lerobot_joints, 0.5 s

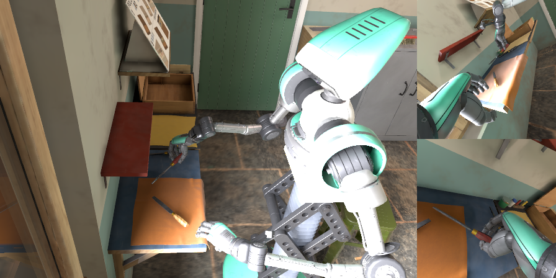R joints 10 20 -21 112 -6 -87 60, 481 -194 85, 8 10 -99, 83 -55 1, 14, tips 16 33 124, 21 63 125, 4 63 124, -12 61 121, -28 61 109. L joints -28 42 4 120 92 -37 -63, 361 191 74, 31 -36 -88, -57 67 -47, 54, tips 14 -12 124, 21 -81 125, 4 -82 125, -13 -82 122, -27 -85 109. Torso joints 365. Base. Camera 488 904 1063, -9 -78 -62, -100 6 7
{"right_j1.pos": 10.5, "right_j2.pos": 19.8, "right_j3.pos": -21.5, "right_j4.pos": 112.1, "right_j5.pos": -6.3, "right_j6.pos": -86.5, "right_j7.pos": 59.9, "right_grip.pos": 15, "right_thumb_x.pos": 15.5, "right_thumb_y.pos": 33.3, "right_thumb_z.pos": 123.8, "right_index_x.pos": 21.3, "right_index_y.pos": 62.7, "right_index_z.pos": 125.4, "right_middle_x.pos": 4.2, "right_middle_y.pos": 62.7, "right_middle_z.pos": 124.4, "right_ring_x.pos": -12.4, "right_ring_y.pos": 61.3, "right_ring_z.pos": 121.0, "right_little_x.pos": -28.0, "right_little_y.pos": 61.0, "right_little_z.pos": 109.3, "left_j1.pos": -28.4, "left_j2.pos": 41.8, "left_j3.pos": 3.6, "left_j4.pos": 119.6, "left_j5.pos": 91.5, "left_j6.pos": -36.9, "left_j7.pos": -62.6, "left_grip.pos": 57, "left_thumb_x.pos": 14.5, "left_thumb_y.pos": -12.3, "left_thumb_z.pos": 124.1, "left_index_x.pos": 21.0, "left_index_y.pos": -81.4, "left_index_z.pos": 125.2, "left_middle_x.pos": 4.1, "left_middle_y.pos": -82.0, "left_middle_z.pos": 124.9, "left_ring_x.pos": -12.9, "left_ring_y.pos": -82.1, "left_ring_z.pos": 121.5, "left_little_x.pos": -27.4, "left_little_y.pos": -84.7, "left_little_z.pos": 109.2, "t1.pos": 364.9, "forward.pos": 0.0, "left.pos": 0.0, "turn_left.pos": 0.0}

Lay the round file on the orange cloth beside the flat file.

{"right_j1.pos": 13.5, "right_j2.pos": 23.7, "right_j3.pos": -24.5, "right_j4.pos": 110.9, "right_j5.pos": 6.7, "right_j6.pos": -77.9, "right_j7.pos": 45.7, "right_grip.pos": 0, "right_thumb_x.pos": 15.0, "right_thumb_y.pos": 51.8, "right_thumb_z.pos": 116.8, "right_index_x.pos": 20.1, "right_index_y.pos": 50.7, "right_index_z.pos": 121.4, "right_middle_x.pos": 4.3, "right_middle_y.pos": 59.4, "right_middle_z.pos": 123.3, "right_ring_x.pos": -11.8, "right_ring_y.pos": 58.1, "right_ring_z.pos": 120.3, "right_little_x.pos": -28.0, "right_little_y.pos": 61.0, "right_little_z.pos": 109.3, "left_j1.pos": -28.4, "left_j2.pos": 41.8, "left_j3.pos": 3.6, "left_j4.pos": 119.6, "left_j5.pos": 91.6, "left_j6.pos": -36.9, "left_j7.pos": -62.6, "left_grip.pos": 57, "left_thumb_x.pos": 14.6, "left_thumb_y.pos": -12.0, "left_thumb_z.pos": 124.1, "left_index_x.pos": 21.0, "left_index_y.pos": -81.6, "left_index_z.pos": 125.2, "left_middle_x.pos": 4.1, "left_middle_y.pos": -82.2, "left_middle_z.pos": 124.9, "left_ring_x.pos": -12.8, "left_ring_y.pos": -82.3, "left_ring_z.pos": 121.5, "left_little_x.pos": -27.3, "left_little_y.pos": -84.7, "left_little_z.pos": 109.3, "t1.pos": 365.1, "forward.pos": 0.1, "left.pos": 0.2, "turn_left.pos": 0.0}
